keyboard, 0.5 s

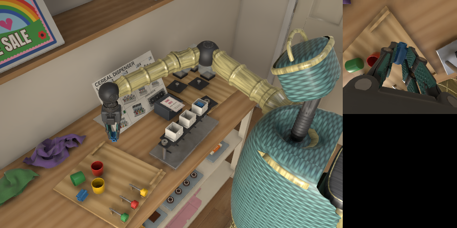R -228 1058 1030, -1 100 1, 100 1 6, 22. Base. Camera 1229, 2 67 74, 100 -3 0

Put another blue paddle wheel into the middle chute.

> d105 r38 w39 q16 x22
